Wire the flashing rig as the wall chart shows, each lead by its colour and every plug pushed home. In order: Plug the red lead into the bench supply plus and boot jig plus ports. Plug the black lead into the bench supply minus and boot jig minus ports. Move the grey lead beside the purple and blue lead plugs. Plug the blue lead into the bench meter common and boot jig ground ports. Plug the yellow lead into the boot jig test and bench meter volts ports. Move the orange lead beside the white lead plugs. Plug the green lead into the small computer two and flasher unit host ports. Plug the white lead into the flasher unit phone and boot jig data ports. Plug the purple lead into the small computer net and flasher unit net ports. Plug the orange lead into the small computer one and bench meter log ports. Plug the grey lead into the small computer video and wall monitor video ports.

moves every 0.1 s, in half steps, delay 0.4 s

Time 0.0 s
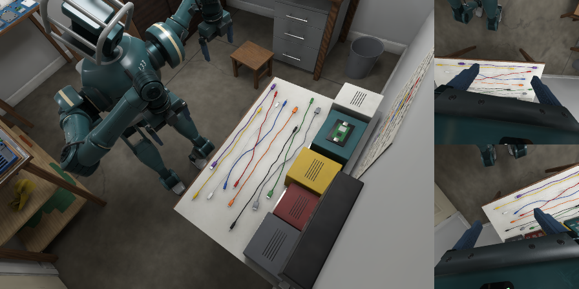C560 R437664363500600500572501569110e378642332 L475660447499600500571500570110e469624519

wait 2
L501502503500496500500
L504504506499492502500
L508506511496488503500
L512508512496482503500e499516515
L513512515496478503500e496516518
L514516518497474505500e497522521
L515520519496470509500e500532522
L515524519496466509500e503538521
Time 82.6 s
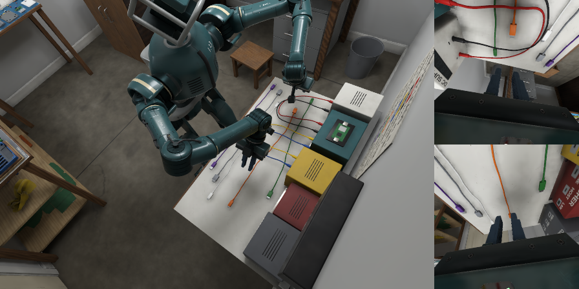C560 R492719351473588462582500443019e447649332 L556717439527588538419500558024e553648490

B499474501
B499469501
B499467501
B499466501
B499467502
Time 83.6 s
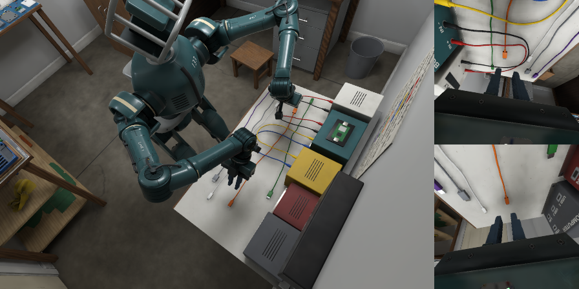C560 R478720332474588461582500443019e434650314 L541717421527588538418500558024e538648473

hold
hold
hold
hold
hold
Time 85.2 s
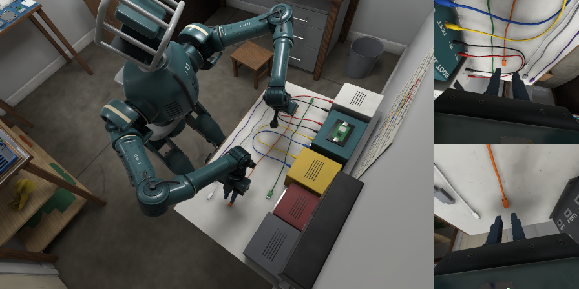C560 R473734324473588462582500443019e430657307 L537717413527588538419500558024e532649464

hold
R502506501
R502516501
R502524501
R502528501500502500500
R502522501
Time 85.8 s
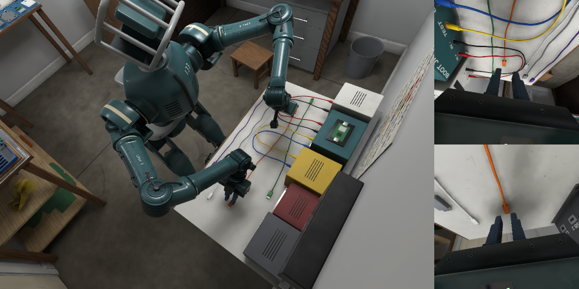C560 R473738324473588462582500443019e431659307 L537717413527588538419500558024e532649464

R502514501
R500508500
hold
R501502498500500500481
hold
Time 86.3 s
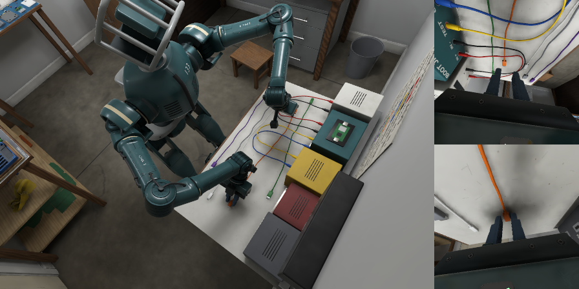C560 R474743324473588462581500442019e432663308 L537717413527588538419500558024e532649464

hold
R498502499
hold
hold
R498494499
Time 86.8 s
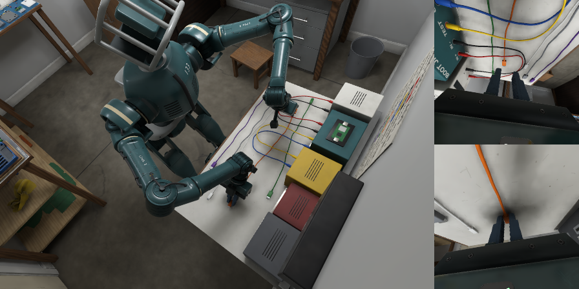C560 R474744324473588462581500442012e433663308 L537717413527588538419500558024e532649464

R497486496 L497500496
R489478486 L489500486
R479476470 L480500473
R464484449 L466500455
R454492435 L457500442
R449498426 L451500436
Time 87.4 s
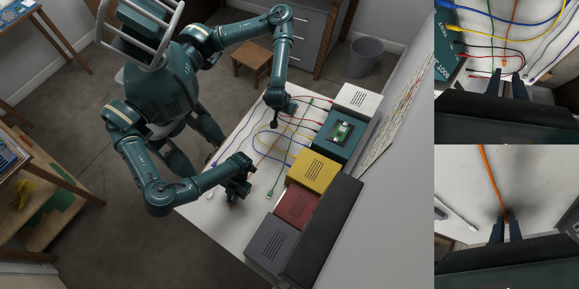C560 R473742324473588462581500442011e432662307 L537717412527588538419500558024e532649463

R447500426e430488475 L452502439e481490429
R445500425e428488479 L457506446e477482433
R445498425 L465508452e477486442
R445500425 L471510459
R447500426 L474512463
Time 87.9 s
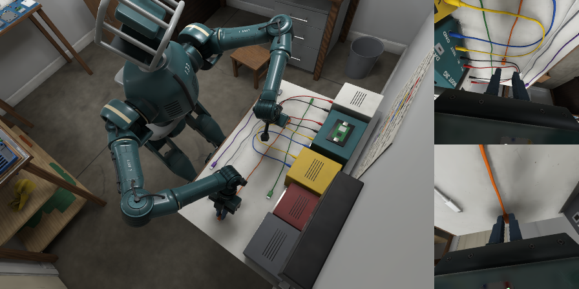C560 R462739308473588462581500442011e418659300 L526717398527588538419500558024e531649449

R445500425 L475514465
R448500424 L473516465
R448498424e432518498 L472516462
R445498425e435516502 L470518461
R444500424 L467522457500498500500
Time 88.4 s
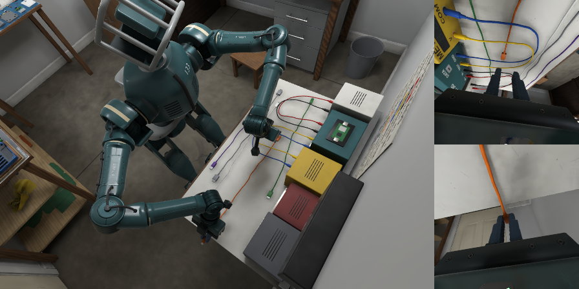C560 R448739288473588462581500442011e398658296 L518720387528588538419500558024e525647435

R448500424 L465526454
R452500430 L463530449
R455500436 L461536448
R468498456 L471544459499500502500
R483498476 L481550475
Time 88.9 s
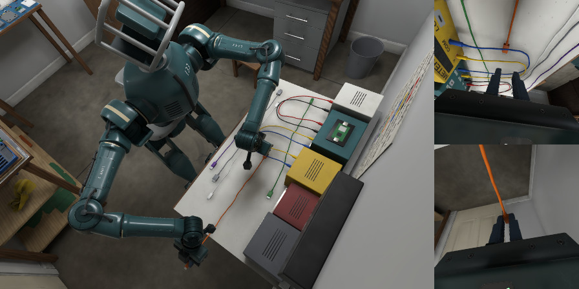C560 R433739268472588462581500442011e381661296 L510725376528588539418500558024e520652423

R494498490 L492544489
R499500497 L497530496
L501516498
L500506500
hold
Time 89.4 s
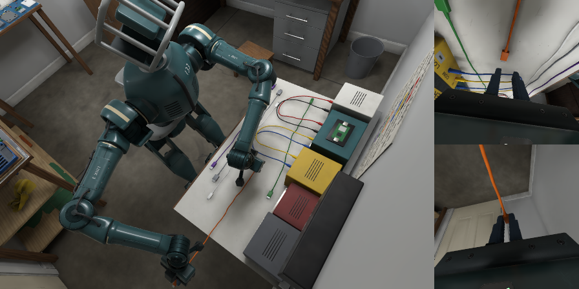C560 R424739256472588462581500442011e373662297 L502736365527588539418500558024e511660411

hold
L501502494
R502500501 L503508490
L502516486500502500500
L504520482
L502522486
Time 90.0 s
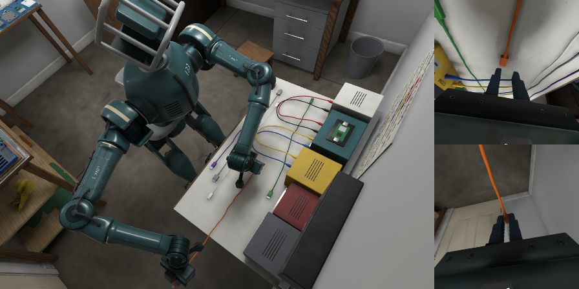C560 R424739256472588462581500442011e373662297 L502739365527588538418500558024e511663410

L501522494
L501516498
L500510500
L500506500
hold
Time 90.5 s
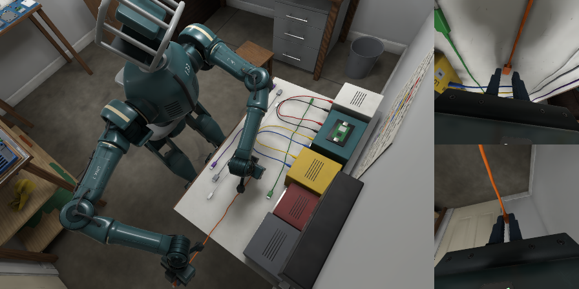C560 R425739256472588462581500442011e373662297 L503743362527588538419500558024e508666408

L500502500500500500476
hold
hold
hold
R500500500
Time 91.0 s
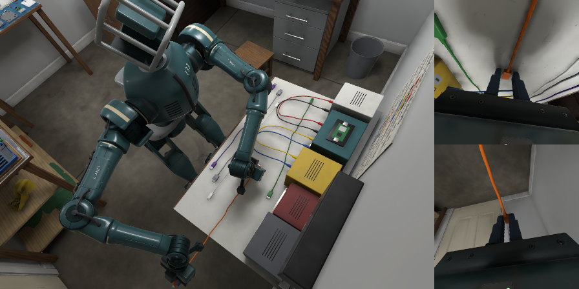C560 R425739256472588462581500442011e373662297 L503745361528588538419500558024e508668407

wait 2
R500492500 L500494500
R501482503 L500484500
R500472513 L500470509
R500468527 L499462524
R501470549 L498462550
R500478569 L496468572
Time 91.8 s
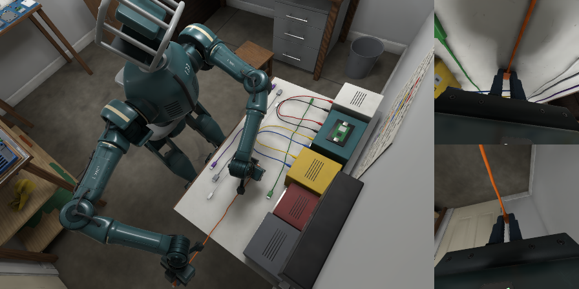C560 R424739256472588462581500442011e373662297 L503745361528588538419500559015e508668407

R499486584e482494505 L497472589
R498490592500500500500e492494503 L498474597
R500492596e502494501 L499478599501500498500
R503496595 L503482599
R508500593 L510490598
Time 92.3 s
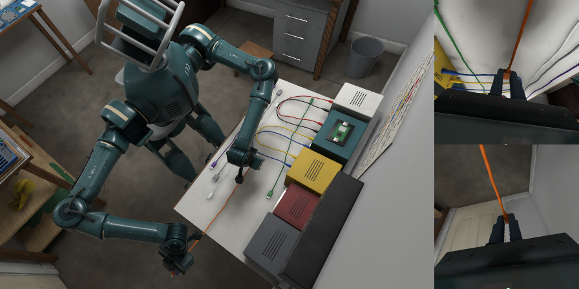C560 R425731266473588462581500442011e369661298 L503736371528589538419500559015e515660415

R515504594 L516498599e530478575
R523510595 L524508598e530488581
R527516595 L527512595e527496586
R529516592 L529516596e520500587
R529516592 L530514594
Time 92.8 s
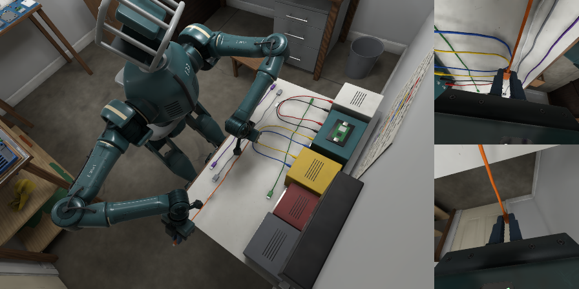C560 R425729291473588461582499442011e370660298 L503731397528589537419501559015e526653434

R529516592 L529516592
R527520586 L529518587
R521528566 L521526568
R514536545 L515534547e501530549
R509538522 L508538524e503540526
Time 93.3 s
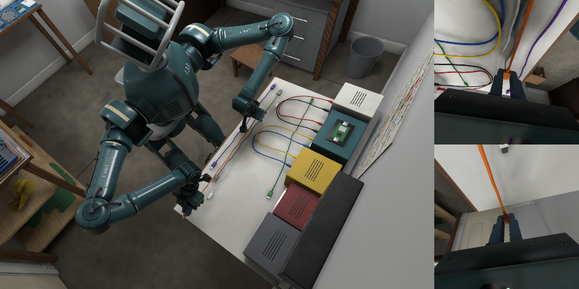C560 R432733316473588461582499442011e391658295 L509734423527589538419500559015e532651458

R503536508 L505534509501498498500e504532506
R500524500 L500522500
R499514497 L498512499
L500506500
hold
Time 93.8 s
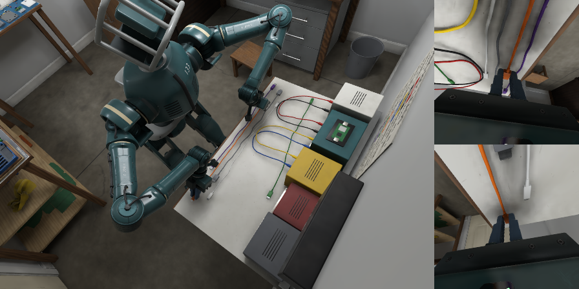C560 R437740331473588461582500442011e410664298 L514742439527588538419499559015e533657475

R500500500
hold
R500500500502500501515 L500500500500500500515
R500500500502500501508 L500500500500500500508
hold
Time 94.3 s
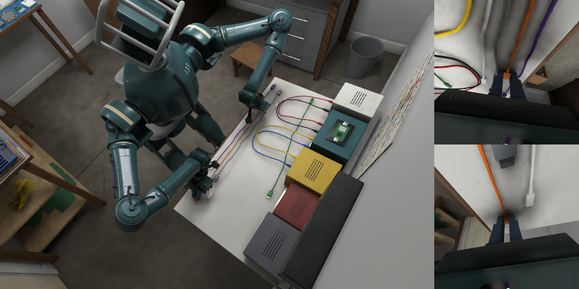C560 R438744331473588461582499442011e411666298 L514745439527588539419500558015e533660474

hold
R500498500 L500498500
R502492501 L500492500
R503482504 L497482496
R509464509 L495464491
R516446512 L495444487
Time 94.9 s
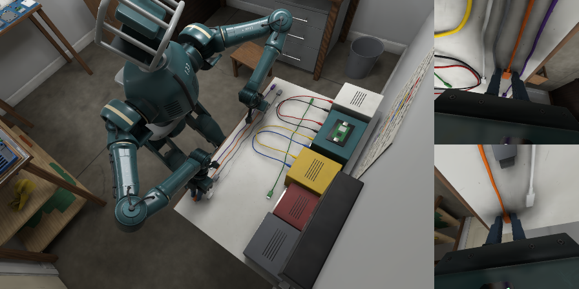C560 R438744331473588462582500442019e410666298 L514745439527588538419500558023e533660474

R532430511498496499500 L505428485
R547422509500494500500 L519420485500498500500
R561424503499492502500e535438519 L534420485
R570434498499490502540e541432526 L545430484500496500497
R582454495500486500500e542452527 L556450485500496500500
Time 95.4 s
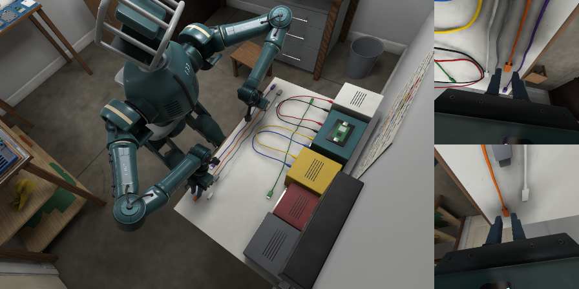C560 R439736333473588462582500442019e411662298 L513737437527588538418500558023e533656474

R592474493500484500500 L562470483500494500500
R599490492500484500500 L567486481502494501500
R601502493500484500500 L570496479501494498500e502496487
R602512492499484497500 L570500480501494498500e502496486
R602520492499484497500 L568500479500494500500
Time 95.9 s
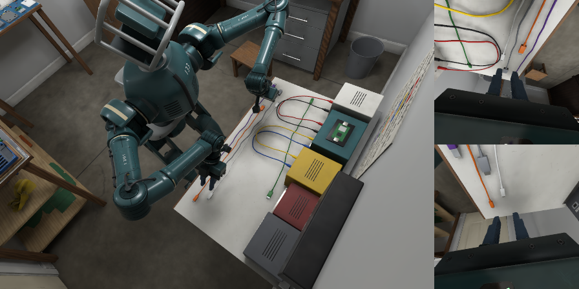C560 R456719334476588460586500450032e421648303 L523719433526589538417500556020e530647480

R599530492500484500500 L565500480500496500500
R597538493500484500500 L565500480498496499500
R590544493499484497500 L562500483498496499500
R579546494499484497500 L554500484500496500500
R557550497499486497500 L538500490500496500500
